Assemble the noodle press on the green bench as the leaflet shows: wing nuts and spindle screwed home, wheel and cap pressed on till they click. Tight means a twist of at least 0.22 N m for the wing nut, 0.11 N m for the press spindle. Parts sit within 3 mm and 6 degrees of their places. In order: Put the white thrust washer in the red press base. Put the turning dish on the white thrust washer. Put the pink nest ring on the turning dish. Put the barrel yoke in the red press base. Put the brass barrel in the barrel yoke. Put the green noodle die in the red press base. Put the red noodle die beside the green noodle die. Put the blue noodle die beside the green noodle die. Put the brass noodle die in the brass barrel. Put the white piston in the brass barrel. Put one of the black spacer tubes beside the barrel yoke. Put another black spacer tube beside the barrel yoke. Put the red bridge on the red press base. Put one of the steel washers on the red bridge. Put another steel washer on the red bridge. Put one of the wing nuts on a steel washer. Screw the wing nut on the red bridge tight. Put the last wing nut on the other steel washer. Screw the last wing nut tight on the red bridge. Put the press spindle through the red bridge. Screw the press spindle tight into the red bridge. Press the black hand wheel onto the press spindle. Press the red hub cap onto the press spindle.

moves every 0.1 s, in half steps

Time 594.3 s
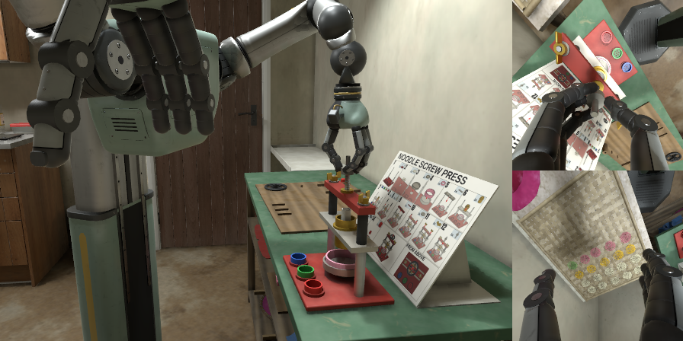C512 R475504323499600501534500594126t500425645i523574647m500574647r477574647e413423365 L551542464503600497420504560025t500519645i523491644m500476647r477490644e546447536

L500518503
L498516504500508500500e501504492
L499508506503546500500e496492491
L501500504503586500500e493486490
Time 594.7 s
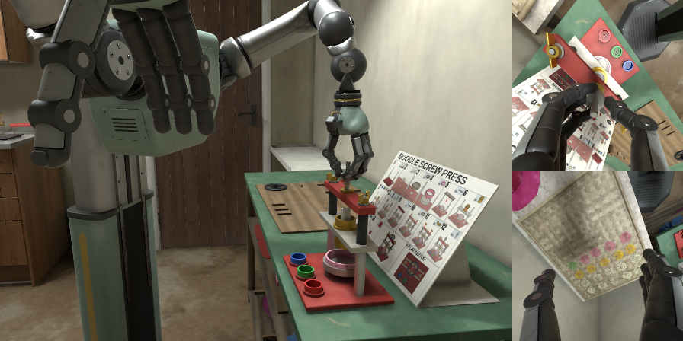C512 R475504323499600501534500594126t500425645i523574647m500574647r477574647e413423365 L551545464502600498429503570025t500518645i523491644m500476647r477490644e546447535

L502502503504606502500
L502502503504610502500e490482487
L502500503501610502500
L501500502501608502500
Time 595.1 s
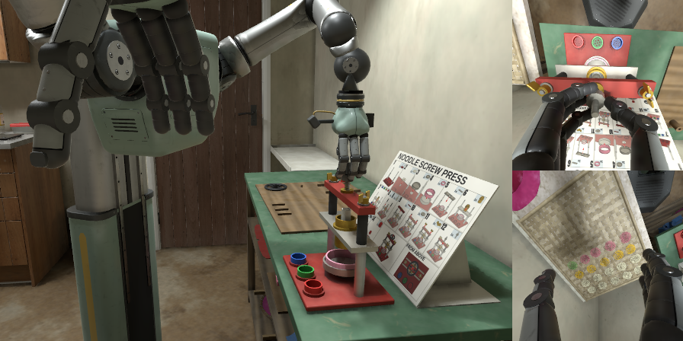C512 R475504323499600501534500594126t500425645i523574647m500574647r477574647e413423365 L551545464501600499503501600025t500519645i523491644m500477647r477490644e544444534

L503500500501608502500e490480483
L503500500500610500500
L502500499500610500500
L502500499500608500500e484480482
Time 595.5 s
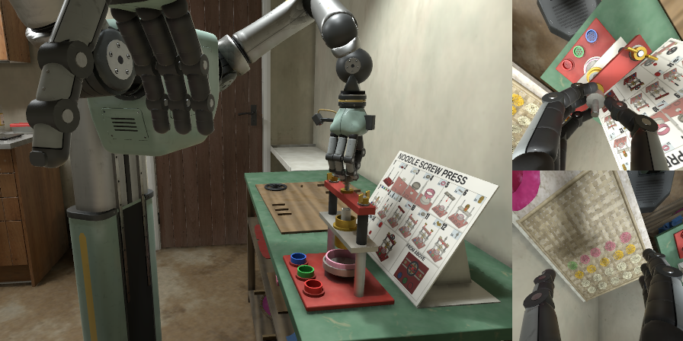C512 R475504323499600501534500594126t500425645i523574647m500574647r477574647e413423365 L552546464500600500575500566025t500519645i523491644m500477647r477490644e542440531

L502498499500608500500
L499498498500610500500
L499500498498610501500e500498493
L499500498498610501500
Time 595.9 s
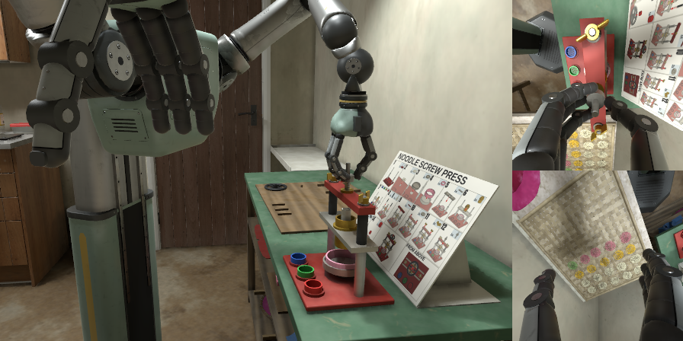C512 R475504323499600501534500594126t500425645i523574647m500574647r477574647e413423365 L552546463499600500599501489025t500519645i523491644m500477647r477490644e539437529

L499500498499608498500e500500493
L496498498499608498500
L496498498498608501500e499500496
L494500499498608501500e506508498
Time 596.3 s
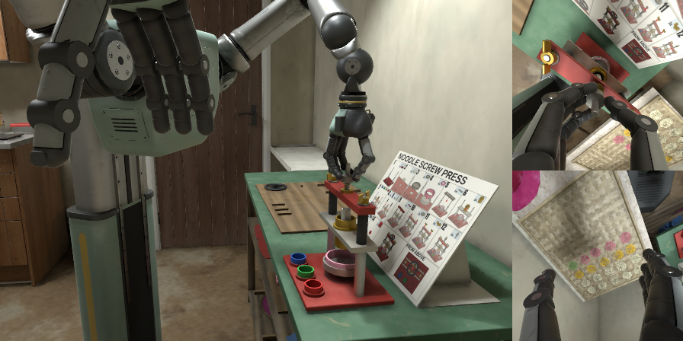C512 R475504323499600501534500594126t500425645i523574647m500574647r477574647e413423365 L552546463500600500559500419025t500518645i523491644m500476647r477490644e539436528

L496500501500608500500
L494500502499610498500e503504498
L494498502497608500500
L495500504498608501500t500493498m500512496e499500498
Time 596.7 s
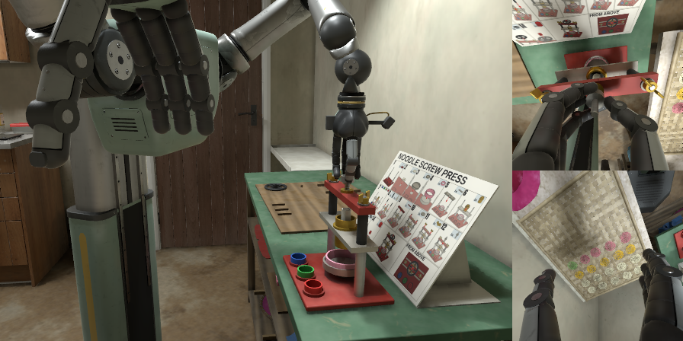C512 R475504323499600501534500594126t500425645i523574647m500574647r477574647e413423365 L551546462500600500491500400025t500518645i523491644m500476647r477490644e539436528

L495500504500610500500t500498499m500504499e498500494
L495500504500600500500t500501500m500499500e504506502
L495500504500564500500i500499500r500499500
Lt500501500i500498500r500498500
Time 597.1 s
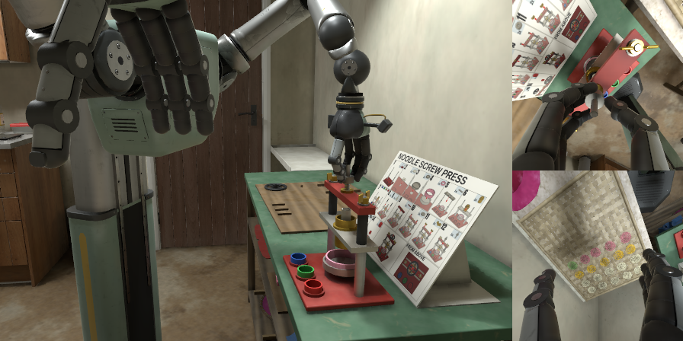C512 R475504323499600501534500594126t500425645i523574647m500574647r477574647e413423365 L550547463500600500423500436028t500519645i523491644m500474648r477490644e539436528

Lt500501500m500500499
L500498503t500503500i500496500m500498500r500496500
Lt500507500i500490501m500495499r500490501
Lt500508500i500486502m500493500r500487502
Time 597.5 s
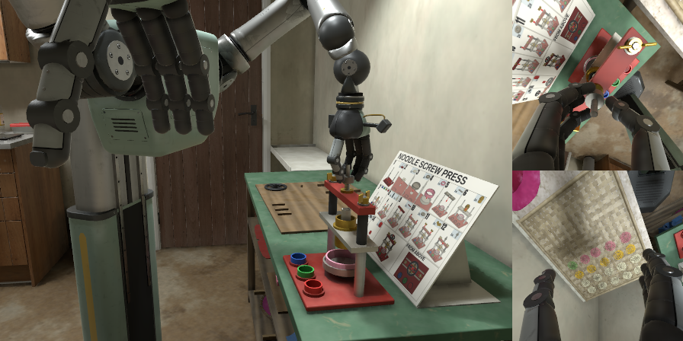C512 R475504323499600501534500594126t500425645i523574647m500574647r477574647e413423365 L550547463500600500422500437031t500521645i523488644m500473647r477487644e539436528

Li500488502m500497500r500489502
Lm500500499
L500500503498496501500i500496501m500503500r500496501
L500500503500478500500m500503500
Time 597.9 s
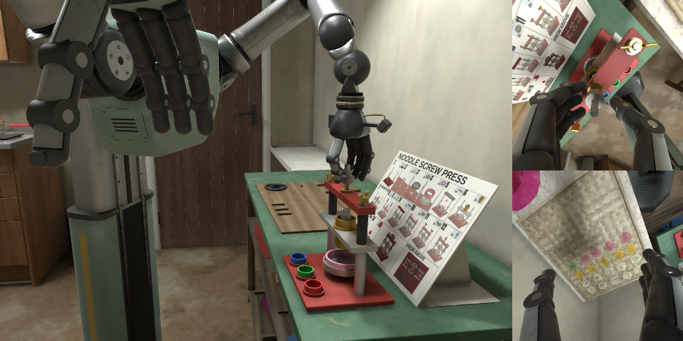C512 R475504323499600501534500594126t500425645i523574647m500574647r477574647e413423365 L550547463500600500423500437041t500528645i523475646m500469647r477475646e539436528

L501500502500458500500m500503500
L501500502500448500500i500499500
L501498502500442500500m500502500
L501498502500422500500
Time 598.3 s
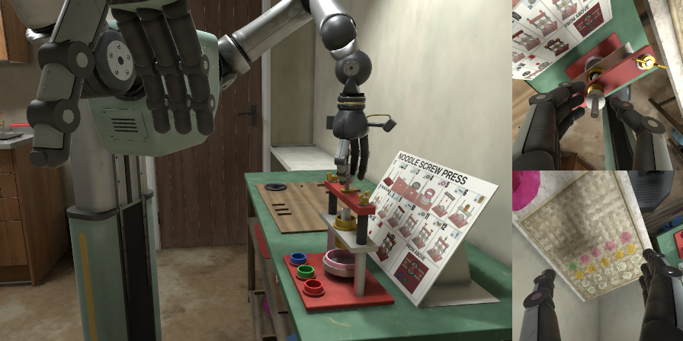C512 R475504323499600501534500594126t500425645i523574647m500574647r477574647e413423365 L551547462500600500452500412039t500528645i523473647m500472647r477473647e541439529

L501500502500402500500
L501500502502394499500
L500498503502394499500e511518502
L500498503499390498500
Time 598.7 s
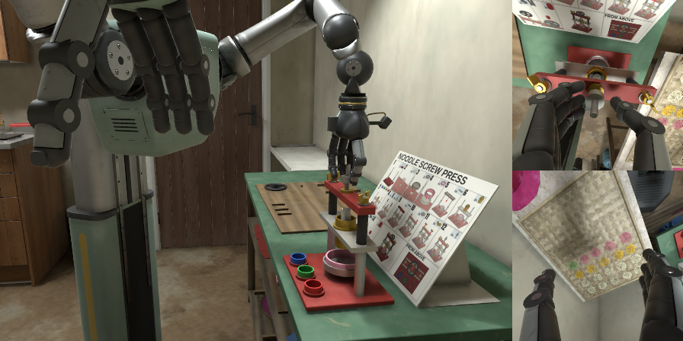C512 R476504323499600501534500594126t500425645i523574647m500574647r477574647e413423365 L552547462500600500527500404038t500528645i523473647m500473647r477473647e544444531

L501500504499390498500
L501500504500392500500e510518503
L501498504502392499500
L499498506502392499500
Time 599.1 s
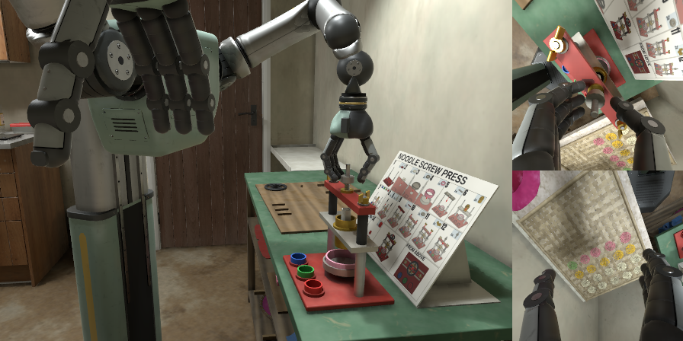C512 R475504323499600501534500594126t500425645i523574647m500574647r477574647e413423365 L552547463500600500584500446038t500528645i523473647m500473647r477473647e546448532

L498500504500392500500
L499500506500392500500e508518504
L499500506500392500500e499496498
L496498505500392500500
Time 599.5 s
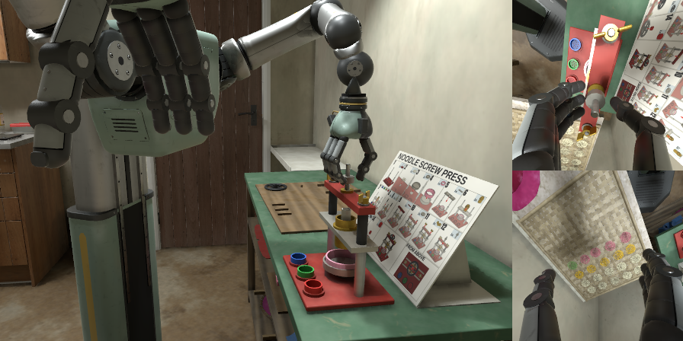C512 R476504323499600501534500594126t500425645i523574647m500574647r477574647e413423365 L552547463500600500593500536038t500528645i523473647m500473647r477473647e548450534

L496498505502392499500e503506500
L496500505502390499500e496494498
L495498504500390500500t500498500i500502500m500502500r500502500e497494500
L495498504500392500500t500496499
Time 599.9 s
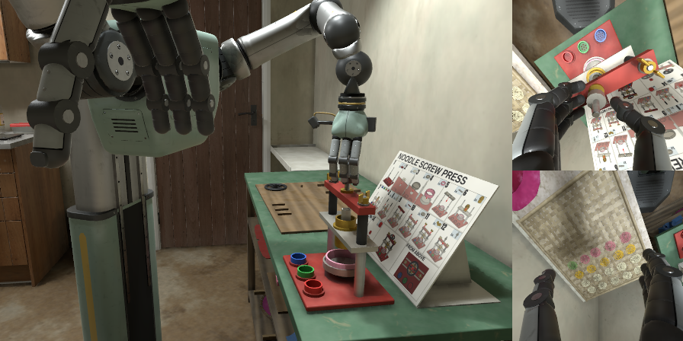C512 R475504323499600501534500594126t500425645i523574647m500574647r477574647e413423365 L552547464500600500546500589038t500528645i523473647m500473647r477473647e547450534

L495498504500392500500t500498500i500501500e499498496
L497498502499392498500t500496500i500504500m500504500r500504500e496492495
L496498501500392497500t500495500i500507500m500505500r500505500
L497500502500392500500t500495500i500505500m500505500r500505500
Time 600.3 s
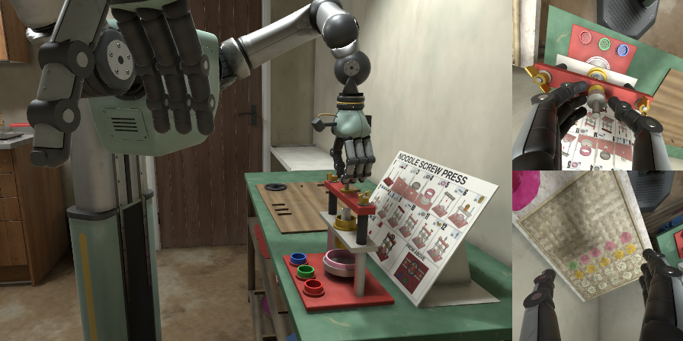C512 R475504323499600501534500594126t500425645i523574647m500574647r477574647e413423365 L551547464500600500466500594032t500525645i523476647m500476647r477477647e548451534

L497500502500400500500t500495500i500505500m500501500r500505500e507516500
L498500504500436500500t500495500i500505500r500505500
L498498504500478500500t500499500i500501500m500503499r500501500
Lt500491497i500504499m500509498r500503499
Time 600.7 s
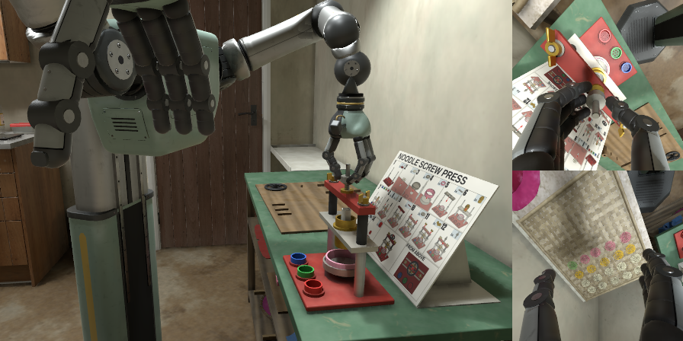C512 R476504323499600501534500594126t500425645i523574647m500574647r477574647e413423365 L551547464500600500420500560028t500521645i523483647m500476647r477482647e549453535

L498498501500500500500t500483493i500507497m500514496r500507497
L498498501500508500500t500479490i500510496m500516495r500510496
L500498503500546500500t500481491i500507497r500507497
L500498503499586498500t500481492i500505499m500518495r500505499
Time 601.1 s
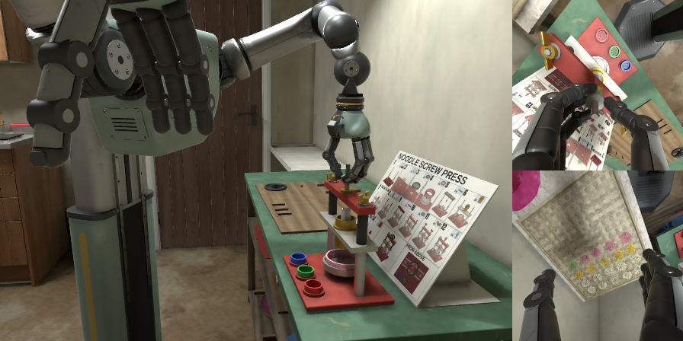C512 R475504323499600501534500594126t500425645i523574647m500574647r477574647e413423365 L551547464500600500429500571025t500518644i523491643m500476647r477491643e549453534

L501498502498606501500i500502500e491482494
L503498500498610501500t500483493
L502498499500610500500t500484493
L502498499500610500500t500485494i500499500m500518495r500499500e490478487
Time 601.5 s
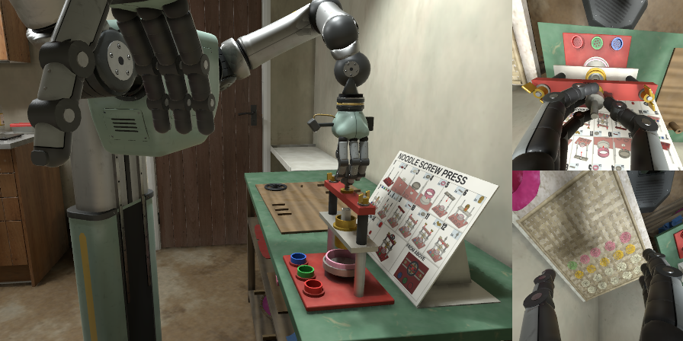C512 R475504323499600501534500594126t500425645i523574647m500574647r477574647e413423365 L551547464500600500491500600024t500517644i523493643m500476647r477493643e547449534

L500498497500612500500t500486494m500517495
L500498497498610501500t500487495i500498501r500498501
L500498497498610501500m500516496e488480487
L499498496500612500500
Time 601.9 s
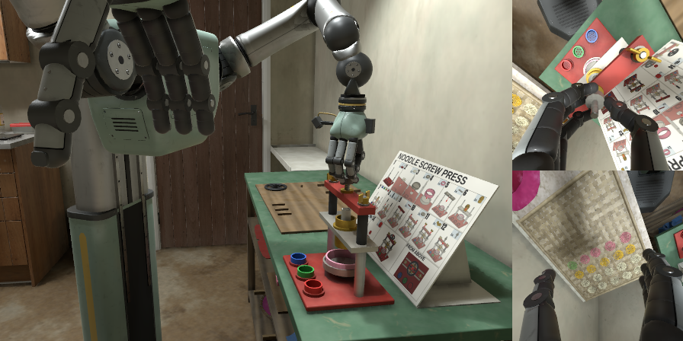C512 R476504323499600501534500594126t500425645i523574647m500574647r477574647e413423365 L552548464500600500567500574025t500518644i523492644m500476647r477491644e545445532

L498498497500612500500t500487495i500499500r500499500
L498498497498610501500e486480485
L496498495498610501500
L495498496499612498500
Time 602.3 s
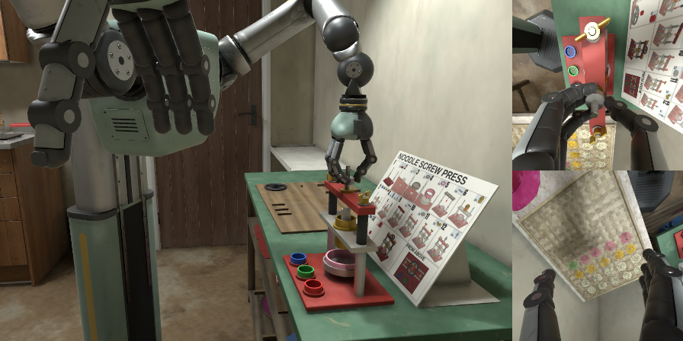C512 R476504323499600501534500594126t500425645i523574647m500574647r477574647e413423365 L552548463500600500600500500025t500518644i523491644m500476648r477491644e542440530

L495498496499610498500e485478484
L496498498498612501500
L494498499498612501500e498498494
L494498499500612500500
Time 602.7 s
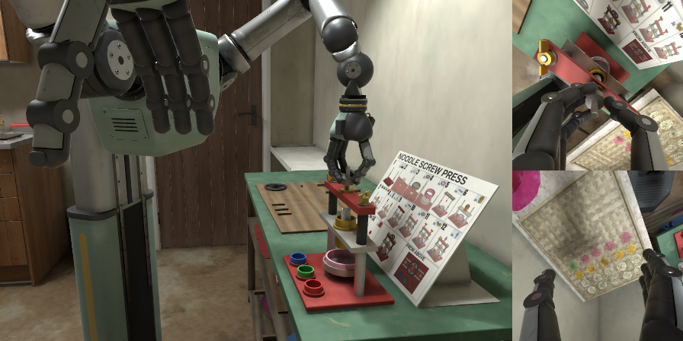C512 R475504323499600501534500594126t500425645i523574647m500574647r477574647e413423365 L552548463500600500568500426025t500518644i523491644m500476648r477490644e540437528

L493498500500610500500e503504498
L493498500498610501500t500488495m500516495
L494498502498608501500e501502502
L494498505497610500500t500491497m500513496e500502500
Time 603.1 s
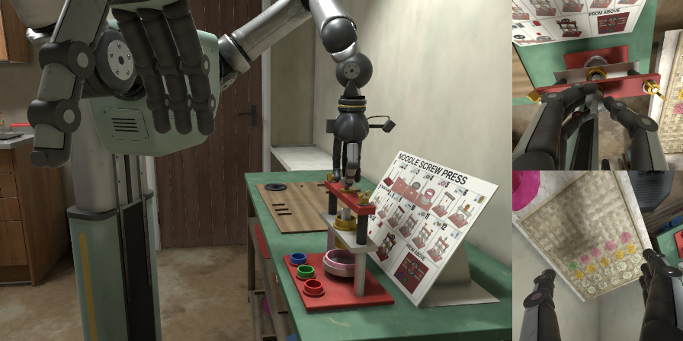C512 R476504323499600501534500594126t500425645i523574647m500574647r477574647e413423365 L551548462500600500491500400025t500518644i523491644m500475648r477490644e540437527

L495498504498608501500t500497499m500505499e500498500
L496498505500602500500t500501500m500500501e503504500
L496498505500562500500i500499500m500499500r500499500
L498498504500522500500t500501500i500498500r500498500
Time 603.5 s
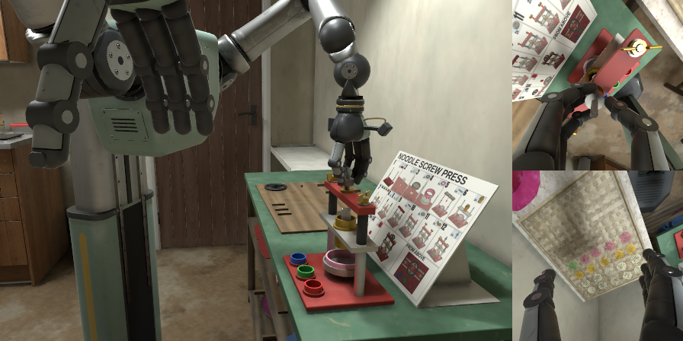C512 R475504323499600501534500594126t500425645i523574647m500574647r477574647e413423365 L550548463500600500423500436028t500519645i523490644m500474649r477490644e540437528

Lm500499499
Lt500503499i500496500m500497499r500496500
Lt500507499i500490501m500495499r500490501
Lt500509500i500487502r500487502
